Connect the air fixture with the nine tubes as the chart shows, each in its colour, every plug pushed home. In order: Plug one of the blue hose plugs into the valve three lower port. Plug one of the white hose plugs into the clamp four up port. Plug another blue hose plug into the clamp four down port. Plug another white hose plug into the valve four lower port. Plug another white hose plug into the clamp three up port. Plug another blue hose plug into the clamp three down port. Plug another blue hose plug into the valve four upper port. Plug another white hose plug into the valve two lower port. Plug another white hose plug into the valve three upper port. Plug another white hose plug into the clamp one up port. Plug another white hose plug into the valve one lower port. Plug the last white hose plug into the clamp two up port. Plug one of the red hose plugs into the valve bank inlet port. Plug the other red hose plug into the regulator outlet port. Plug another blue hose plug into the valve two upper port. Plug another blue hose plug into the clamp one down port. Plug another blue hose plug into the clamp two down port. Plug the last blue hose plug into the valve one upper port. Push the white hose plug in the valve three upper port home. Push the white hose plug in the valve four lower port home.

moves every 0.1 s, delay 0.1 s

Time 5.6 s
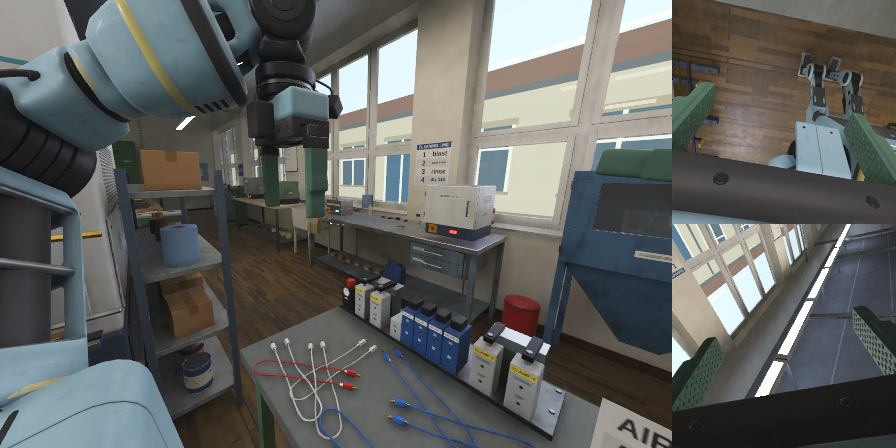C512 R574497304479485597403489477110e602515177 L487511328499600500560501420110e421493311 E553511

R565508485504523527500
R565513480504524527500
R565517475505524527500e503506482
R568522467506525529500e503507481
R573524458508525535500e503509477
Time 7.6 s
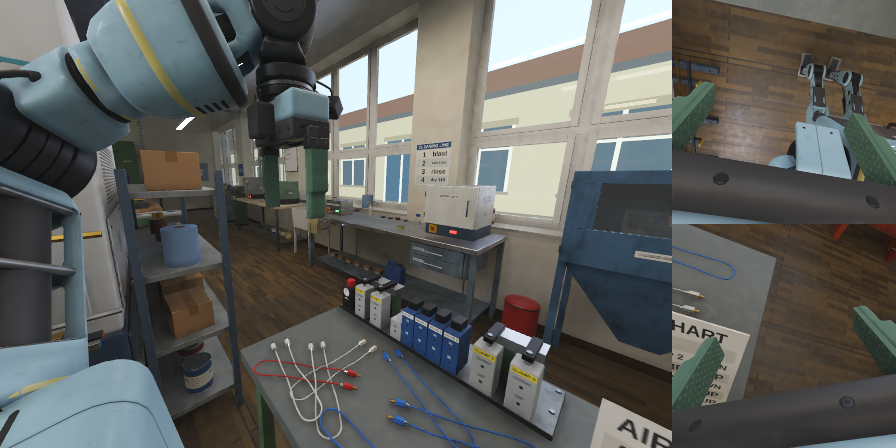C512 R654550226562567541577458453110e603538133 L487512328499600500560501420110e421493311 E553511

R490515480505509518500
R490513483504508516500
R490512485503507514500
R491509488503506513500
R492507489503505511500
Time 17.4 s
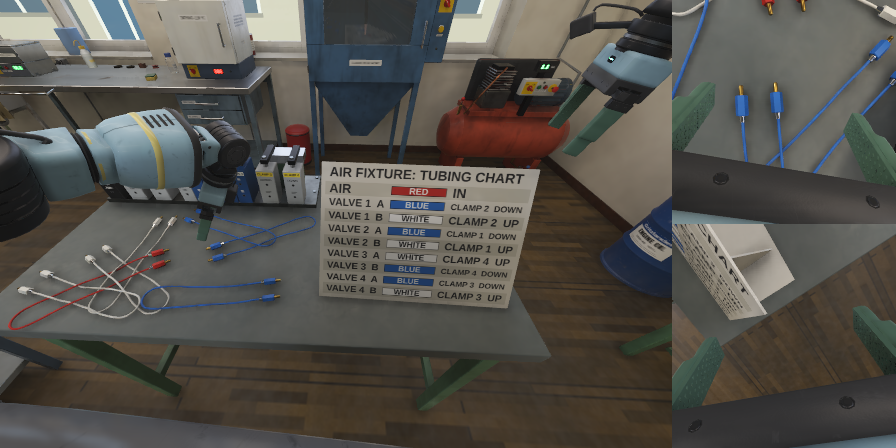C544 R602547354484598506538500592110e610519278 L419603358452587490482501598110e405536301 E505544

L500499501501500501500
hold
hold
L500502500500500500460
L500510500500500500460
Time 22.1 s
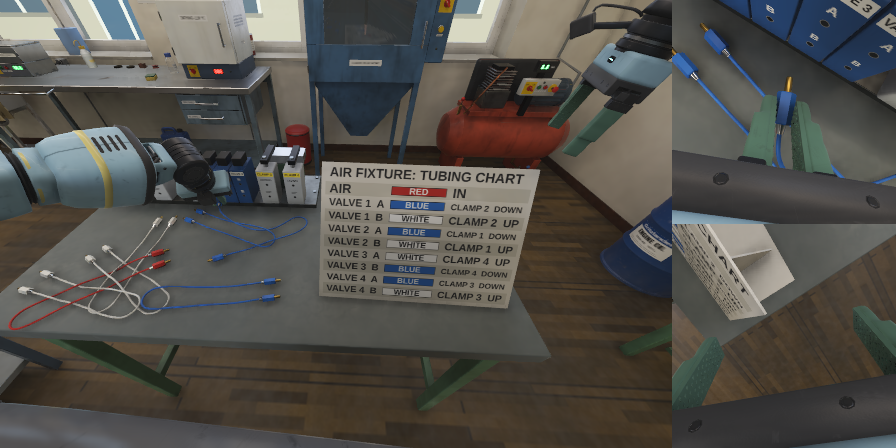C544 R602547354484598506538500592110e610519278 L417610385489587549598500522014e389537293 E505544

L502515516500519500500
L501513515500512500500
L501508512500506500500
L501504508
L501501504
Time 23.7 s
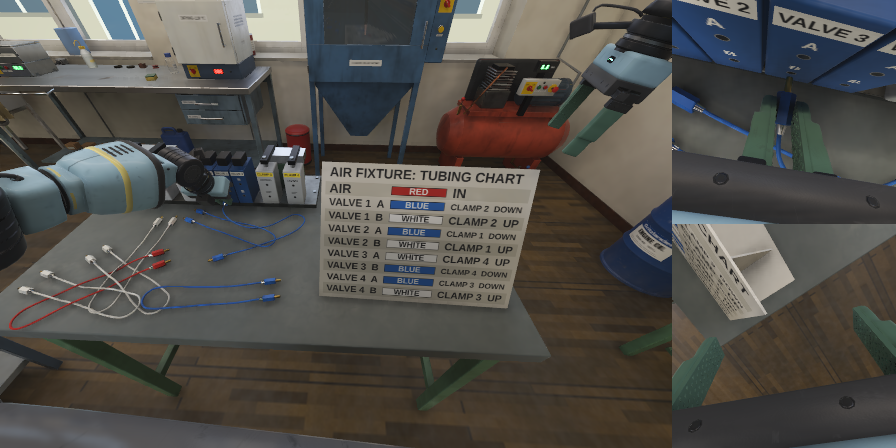C544 R602547354484598506538500592110e610519278 L416617395503586551600500494014e394546297 E505544

L500500505
L500501506
L500501507
L500501508
L500501507
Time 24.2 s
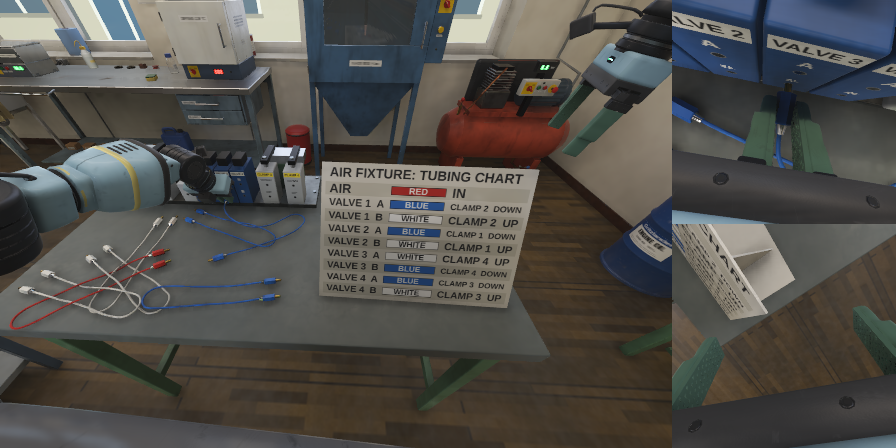C544 R602547354484598506538500592110e610519278 L416617397503586550600500494014e397548299 E505544

L500501509
L500501511
L500501512
L501502511
L500501502501500500500
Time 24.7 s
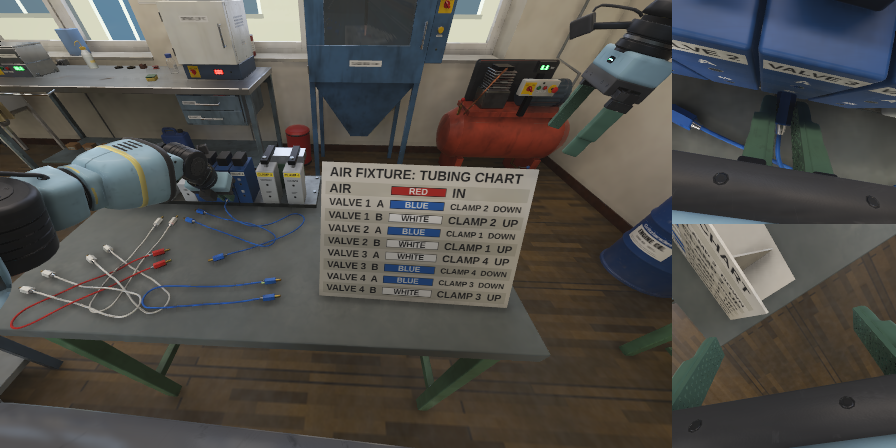C544 R602547354484598506538500592110e610519279 L416617399503587549600500494014e400549300 E505544

hold
hold
hold
hold
hold
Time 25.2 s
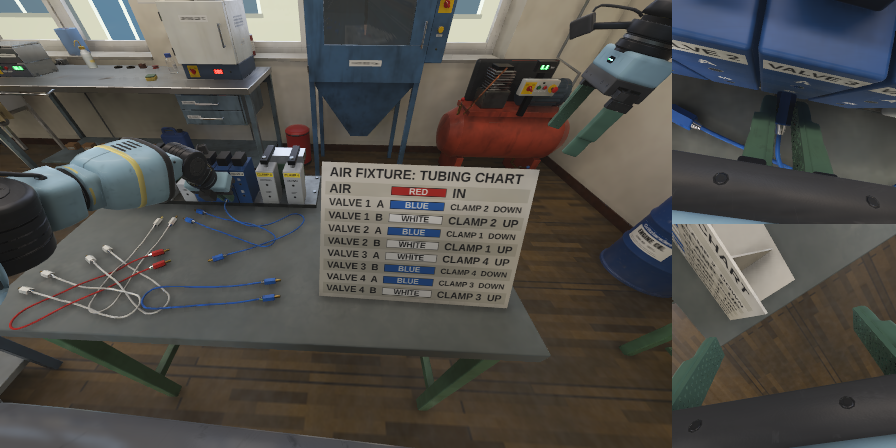C544 R602547354484598506538500592110e610519278 L416617399503587549600500494014e399549300 E505544

L501501500502500500500
L500501498
hold
L501501498
hold
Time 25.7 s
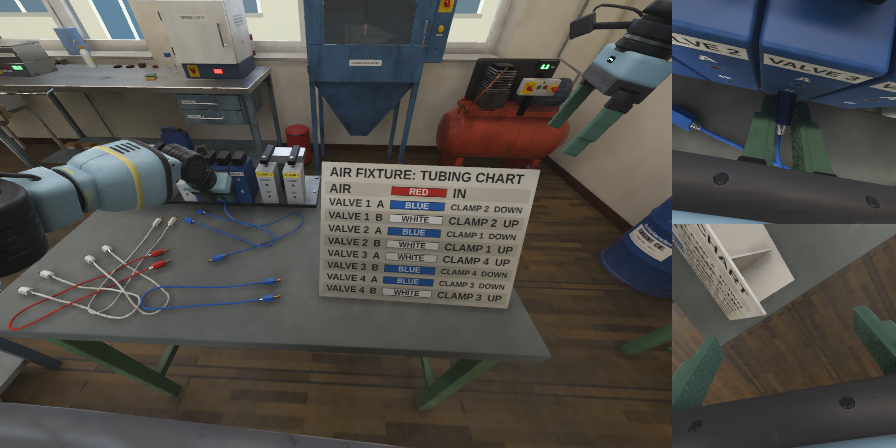C544 R602547354484598506538500592110e610519278 L416617398502586551600501494014e397548298 E505544

hold
L501501498499500500513
L500501499
hold
L500499499
L500494496
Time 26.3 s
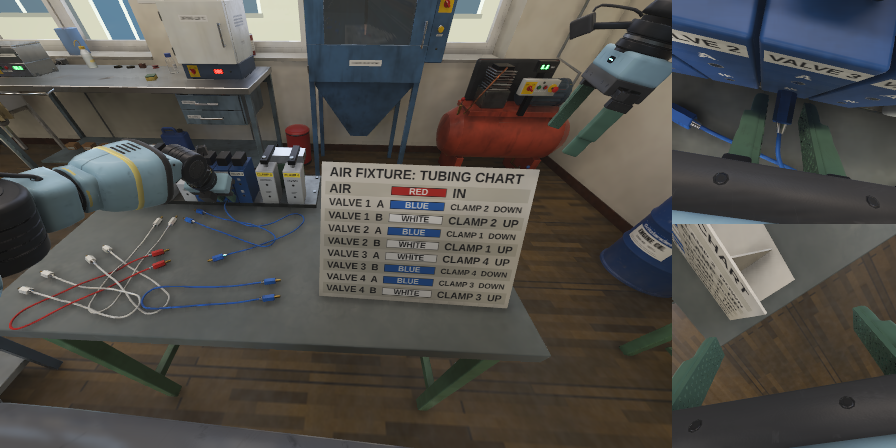C544 R602547354484598506538500592110e610519278 L416617398502586551600501495027e398548299 E505544

L499486492
L498474486
L496468481500500500479
L479474482e475483482
L460486486499499499500e475493480
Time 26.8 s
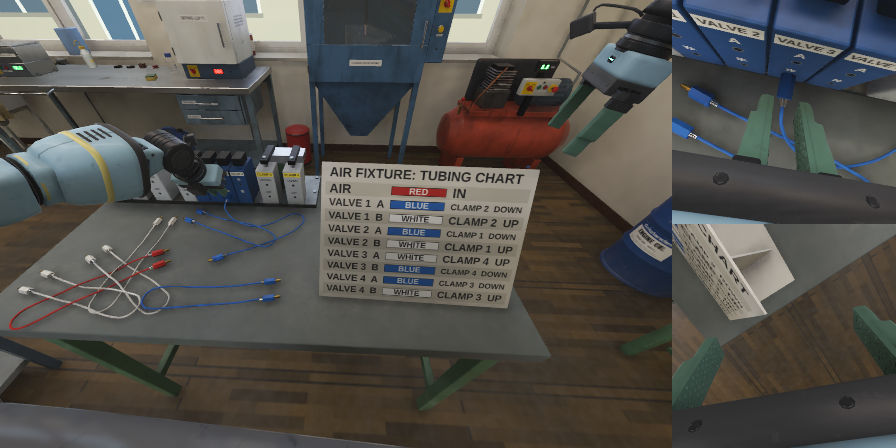C544 R602547354484598506538500592110e610519278 L414606392502586551600501494012e390542294 E505544

L448496490e477501481
L444502491499499500500e480504481
L445510492500498500500e484508485
L451518492500498500500e489510490
L464530494
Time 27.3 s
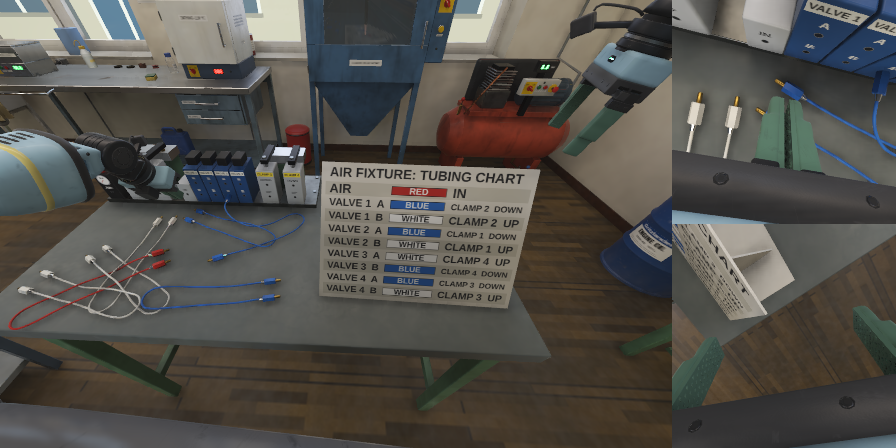C544 R602547354484598506538500592110e610519278 L386606386502587550600500497003e378542284 E505544

L476534497500499500500
L489528498
L497515500
L501506500
hold
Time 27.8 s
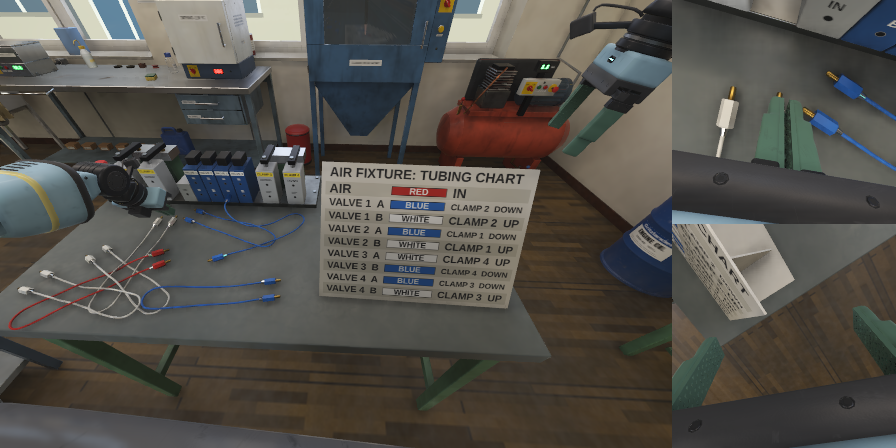C544 R602547354484598506538500592110e610519278 L377619384501587550600500498003e378549283 E505544

hold
hold
L498503499
L497505497500501500528
L497506496
L497506497500501500500
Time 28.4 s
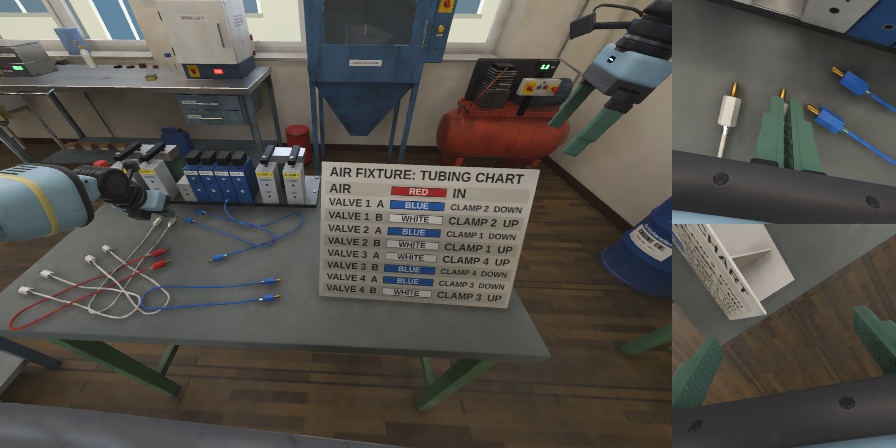C544 R602547354484598506538500592110e610519278 L376621383501587550600500497011e377550283 E505544

L498505498
L499503499
L500505500
L500509500
L501511500
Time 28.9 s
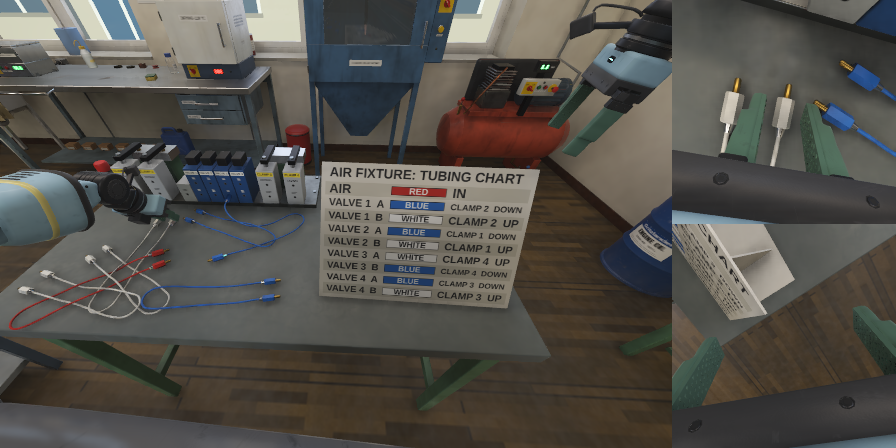C544 R602547354484598506538500592110e610519278 L376623383502587550600500497031e377551283 E505544

L501509500
L500505501
hold
hold
L500503500500500500470
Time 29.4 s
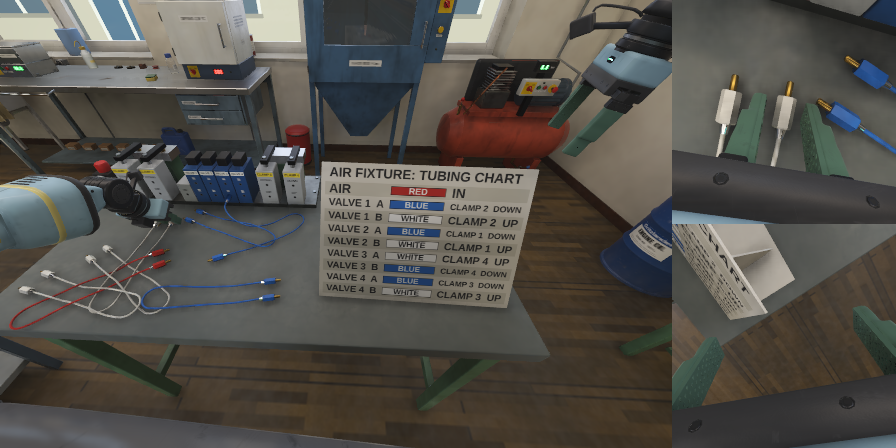C544 R602547354484598506538500592110e610519278 L376626383502587550600500497030e378553284 E505544

hold
hold
hold
hold
hold
L501495501
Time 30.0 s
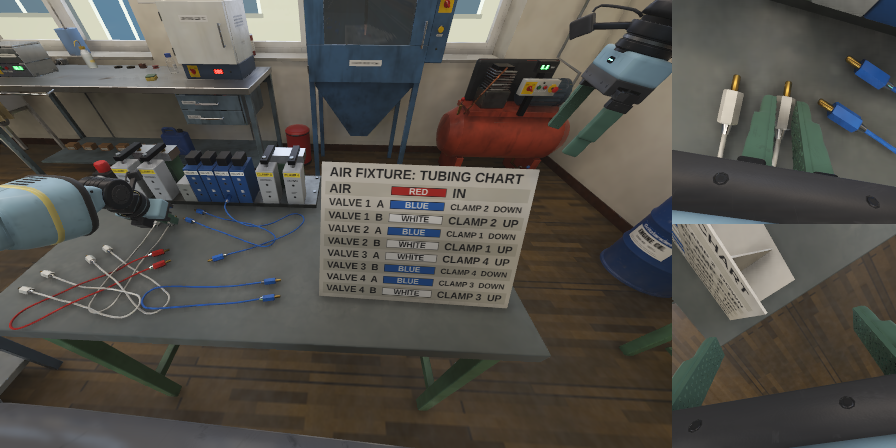C544 R602547354484598506538500592110e610519278 L376626383501586550600500497015e377553283 E505544

L501486501
L501471501
L503461499e493480494
L513458500e496477497
L526462501
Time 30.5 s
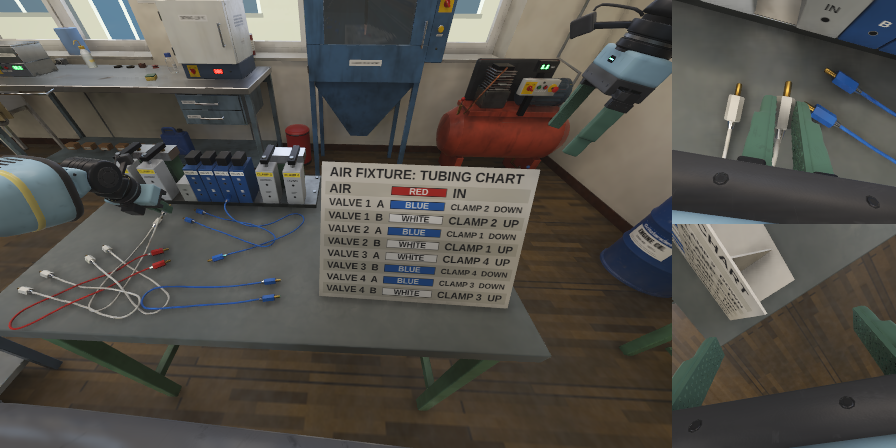C544 R602547354484598506538500592110e610519278 L377613383501586550600500497015e375547281 E505544

L540473501
L550487501
L556495502
L558498502e516493516
L559499502e519492517
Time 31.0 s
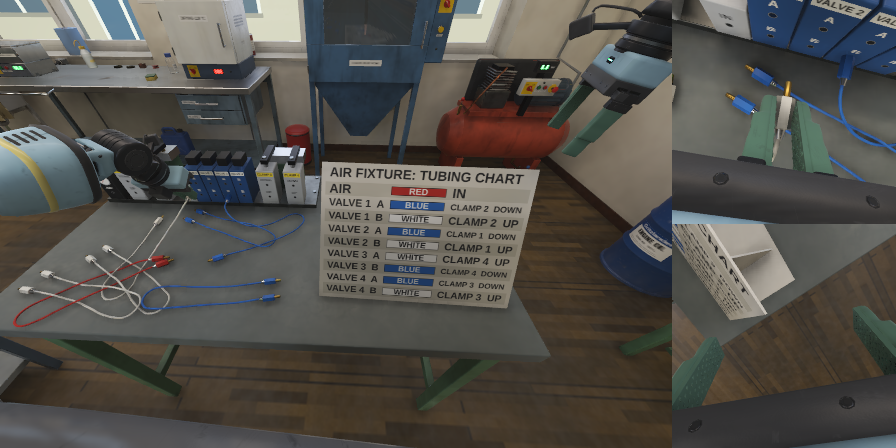C544 R602547354484598506538500592110e610519278 L402603384501587550600500497015e378540284 E505544

L559499501500501499500e521493518
L559500501e524494519
L559500501e528496521
L559500501e531497521
L559501502e534498520
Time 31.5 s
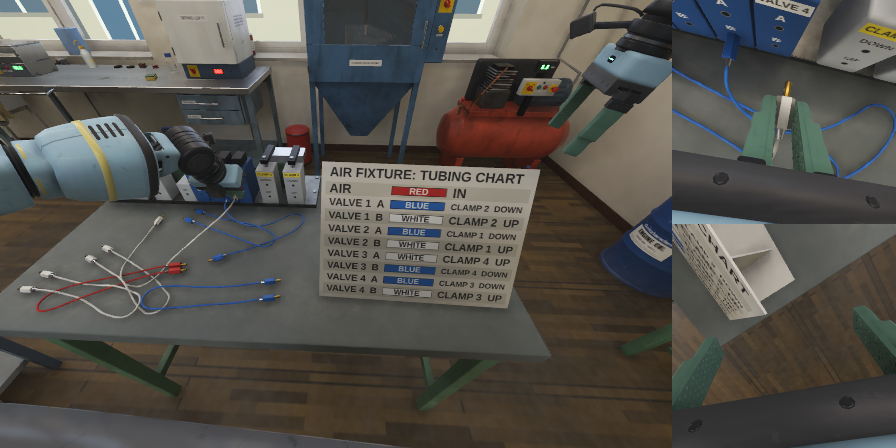C544 R602547354484599506538500592110e610519278 L435603384502587550600500496015e390536294 E505544

L557504502e536501519
L554509501e536504517
L547520501e534511515
L539529502e533516513
L526527507
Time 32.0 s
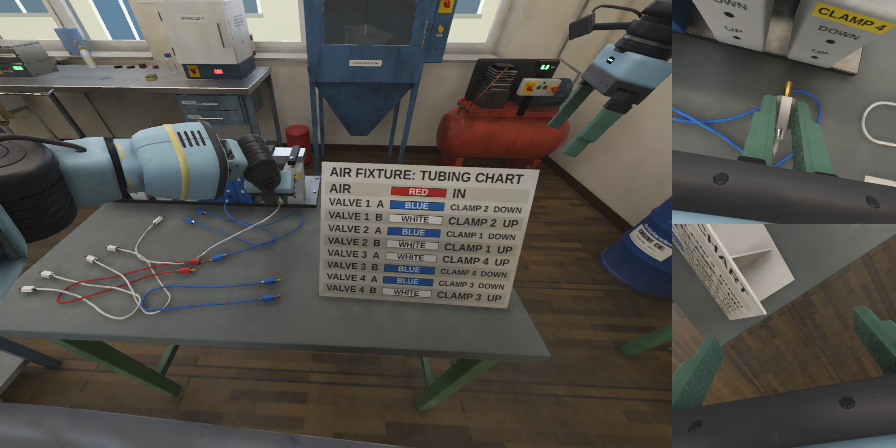C544 R602547354484598506538500592110e610519278 L463610385502587550600500496015e410538304 E505544

L514520512
L506512511
L502505508
L500501504
hold
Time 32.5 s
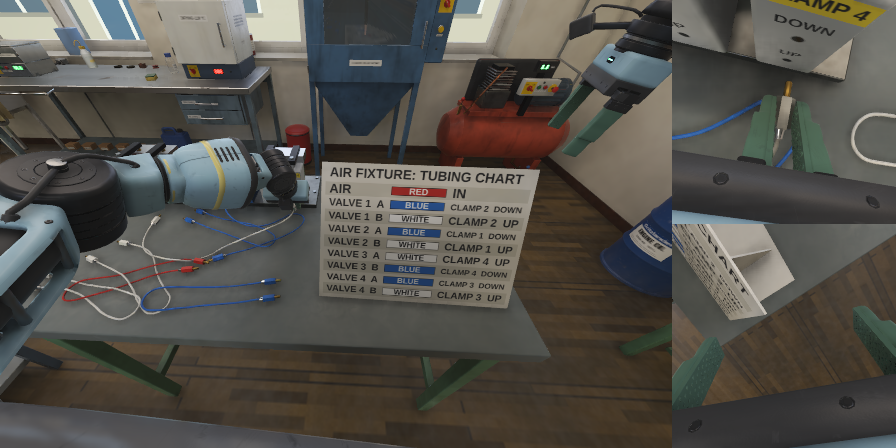C544 R602547354484598506538500592110e610519278 L469617390502587550600500496015e420545307 E505544

hold
hold
hold
hold
hold
L499500502
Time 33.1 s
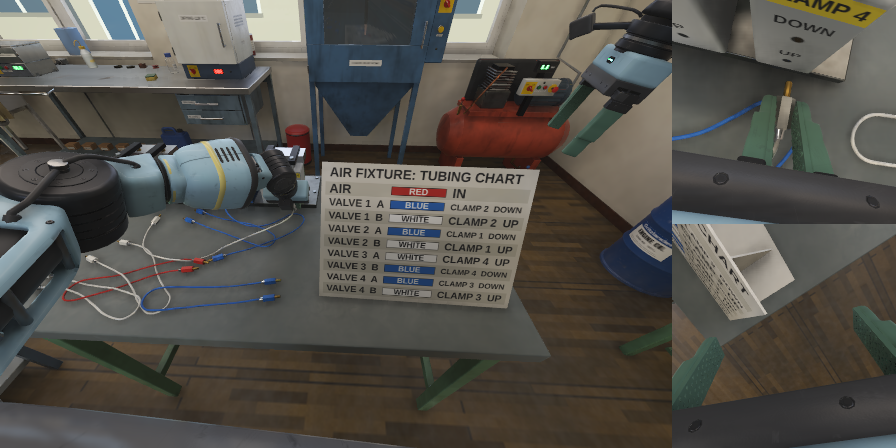C544 R602547354484598506538500592110e610519278 L469617390502587550600500496015e420546307 E505544

L498500504
L498500504501501500500
L498500505
L498500505501501500500
L499500505
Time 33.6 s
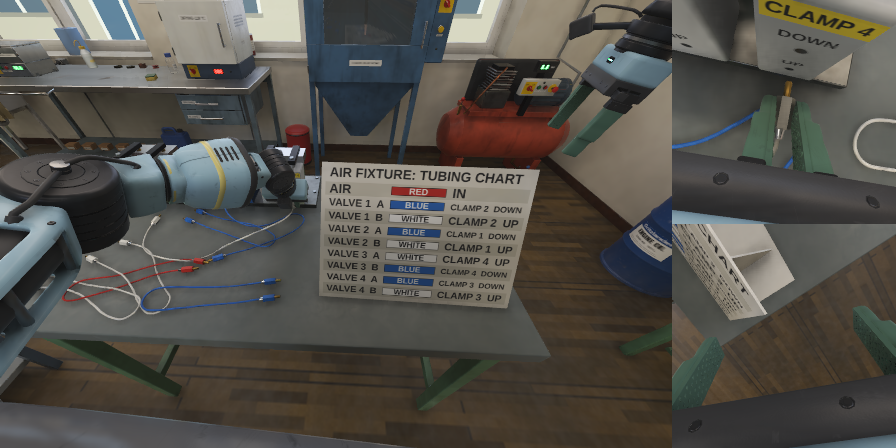C544 R602547354484598506538500592110e610519278 L468617392503586551600500495015e421546307 E505544

L498500505501500500500
L500500505501500500500
L500499505
L500499505
L500499507
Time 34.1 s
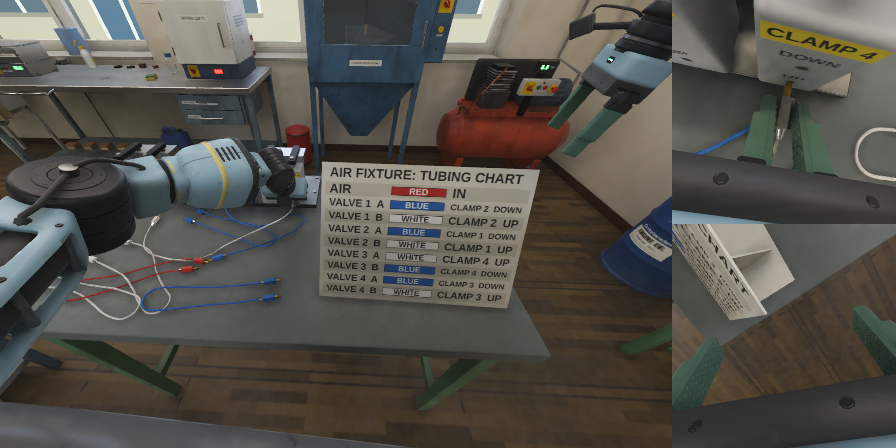C544 R602547354484598506538500592110e610519278 L468617394503586552600500494015e422547307 E505544

L500499509
L500499512
L500500514
L500502502500500500500
L500501502502500500500
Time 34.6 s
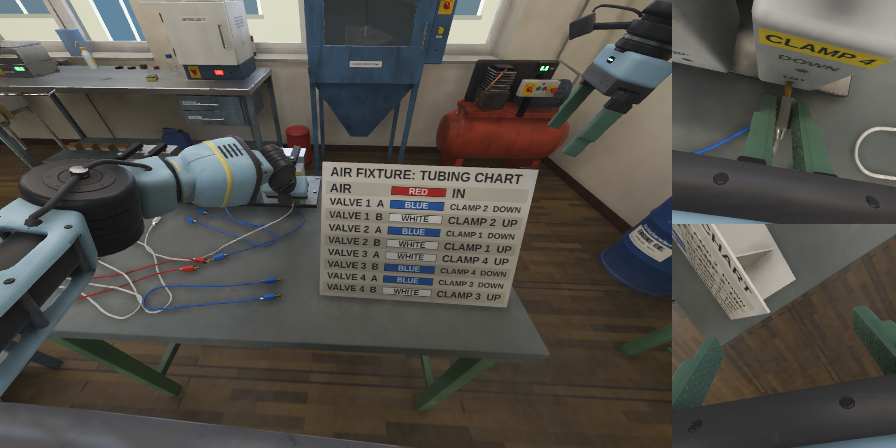C544 R602546354484598507538500592110e610519279 L468617396503587549600500495015e425548309 E505544

hold
hold
hold
hold
L500500500502500499500
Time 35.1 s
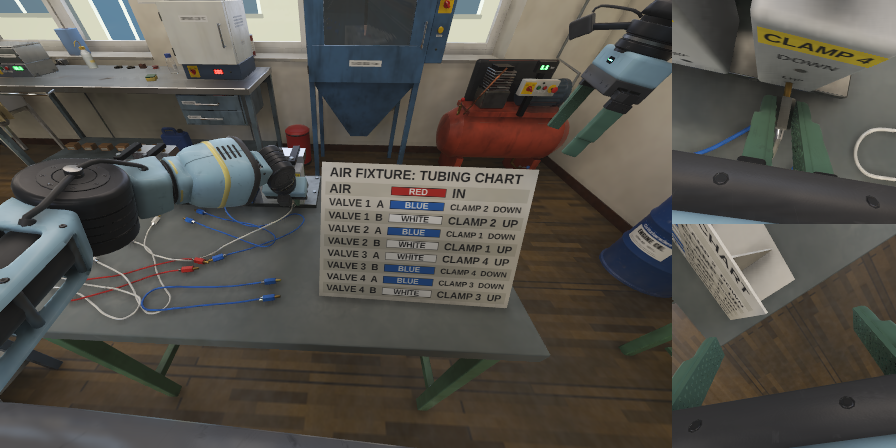C544 R602547354484598506538500592110e610519278 L468617395503586550600500495015e423548308 E505544

L500500498
hold
hold
hold
hold
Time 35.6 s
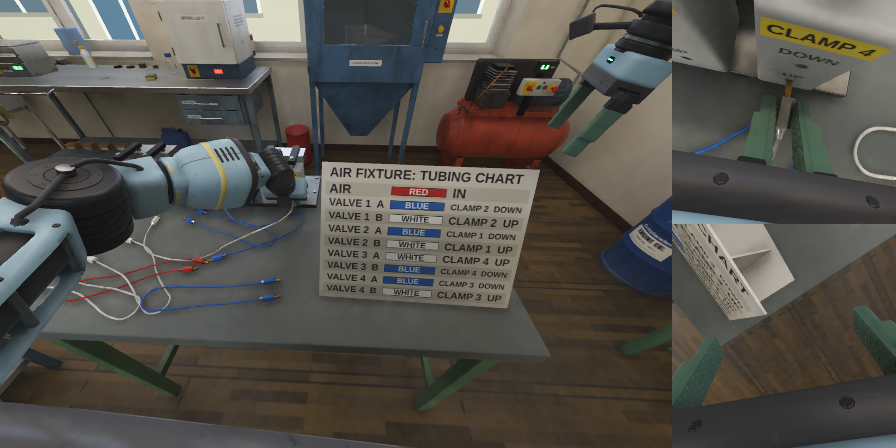C544 R602547354484598506538500592110e610519278 L468617394503585552600499495015e421547307 E505544

L500500497
L501500493
L502500493
L503500494
hold
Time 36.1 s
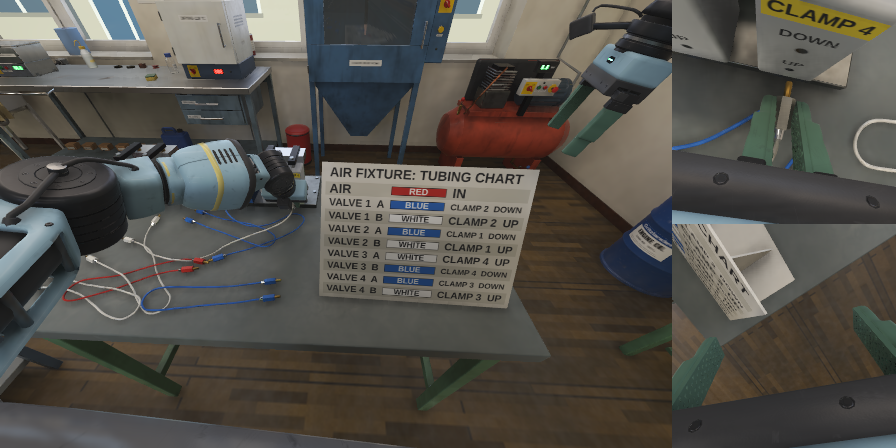C544 R602547354484598506538500592110e610519278 L468617392503585552600499495015e420547307 E505544

L501500499
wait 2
L500500501
L499500503
L499500504
L498500505
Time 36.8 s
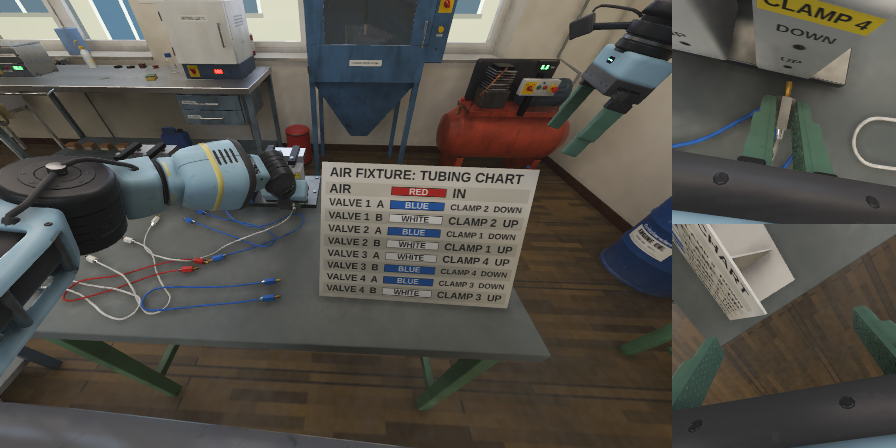C544 R602547354484598506538500592110e610519278 L468617392503585552600499495015e420547307 E505544

L498500506
L500500505
L500500505
L500500505
L500500506
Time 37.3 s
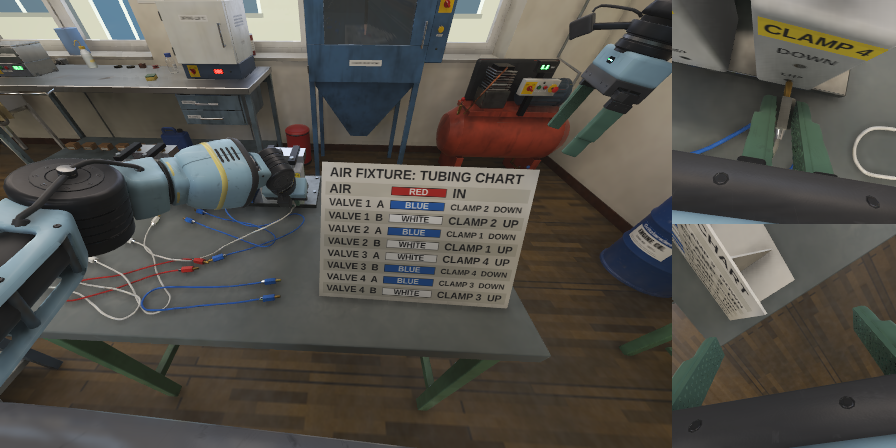C544 R602547354484598506538500592110e610519278 L468617394503585552600499495015e422548307 E505544

L501501507
L501501507
L501501508
L501501508
L501501510
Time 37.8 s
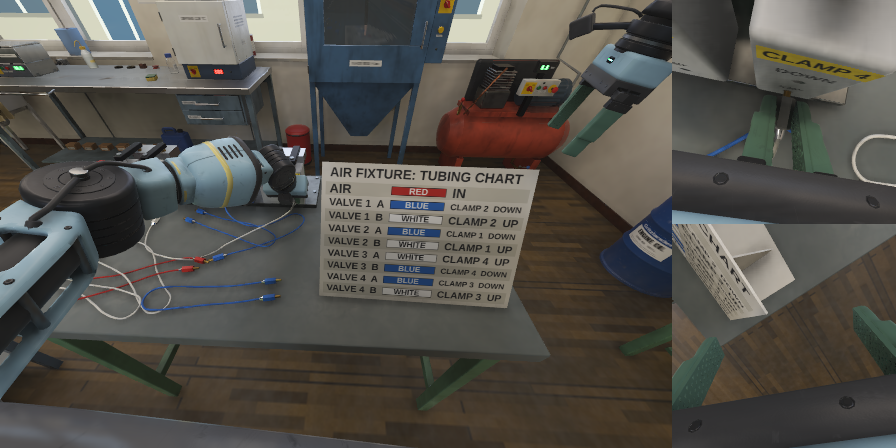C544 R602547354484598506538500592110e610519278 L468617397503586551600500495015e424549308 E505544

L501501511
L501502512
L501502512
L501502514
L500502503501500500500
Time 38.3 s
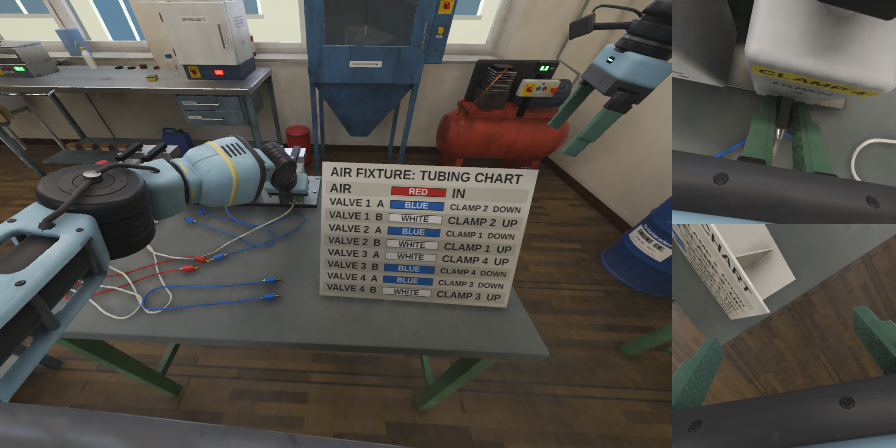C544 R602547354484598507538500592110e610519279 L468617399503587550600500495015e427550309 E505544

hold
hold
hold
hold
hold
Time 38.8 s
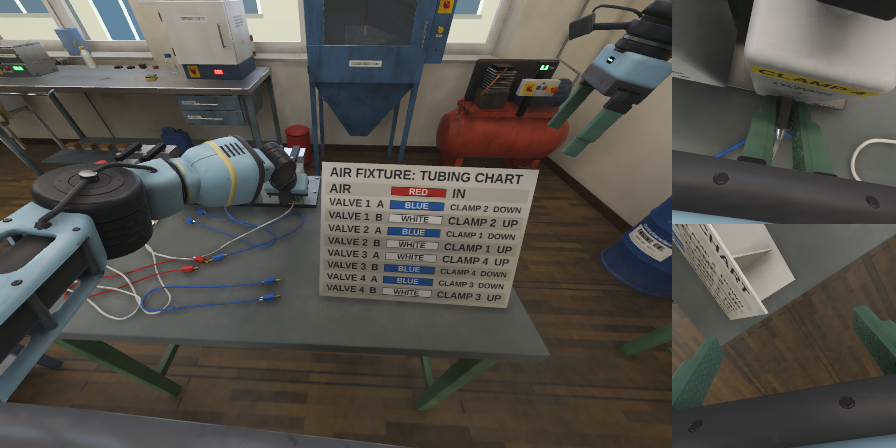C544 R602547354484598506538500592110e610519279 L468617398503586550600500495015e426550308 E505544

L501501501502501500500
L500501499
hold
L501501499
hold
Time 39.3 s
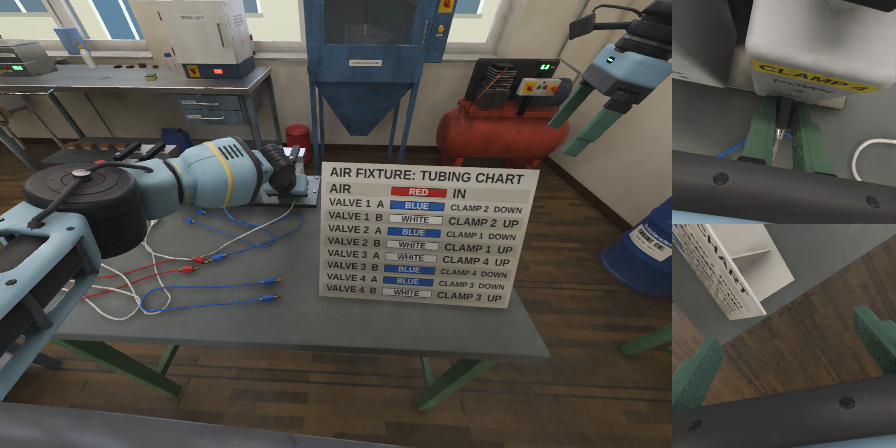C544 R602547354484598506538500592110e610519278 L468617397503585552600500494015e424549308 E505544

hold
L501501499500500500512
hold
hold
hold
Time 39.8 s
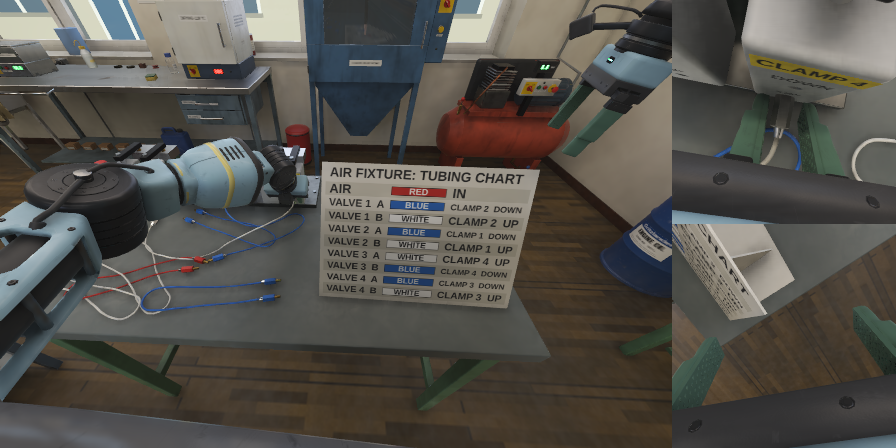C544 R602547354484598506538500592110e610519278 L468617397503585552600500494027e425550308 E505544

hold
L499500501
L499499500
L500494496
L500487492
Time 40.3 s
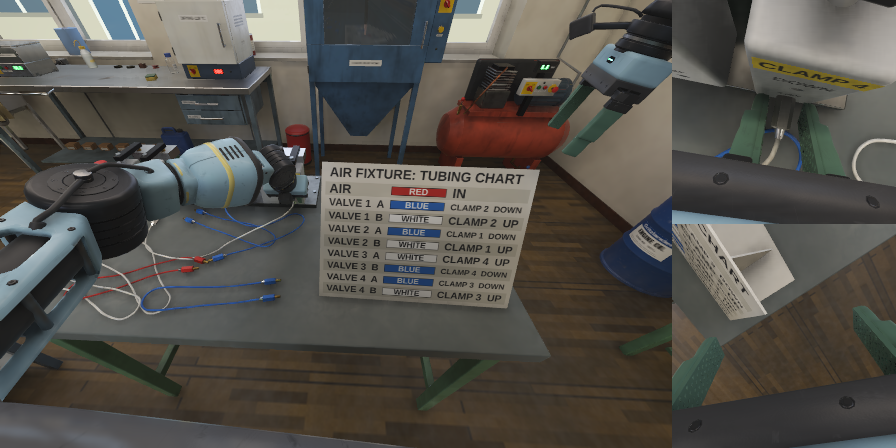C544 R602547354484598506538500592110e610519278 L468617397503585552600500494027e424549308 E505544

L499477486
L497471481499499500480
L491474480500491500500e482477495
L485484480500483499500e486481495
L479493480499477499500
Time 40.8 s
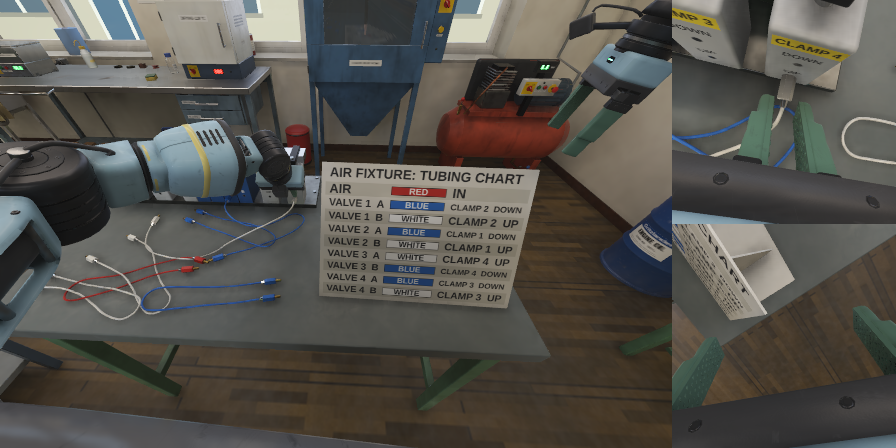C544 R602547354484598506538500592110e610519278 L466605389500585552600500500011e416540306 E505544

L475498480499472500500
L473501480499471500500
L474500479499471500500e495496498
L474500478499470500500e498494499
L475501478499470499500
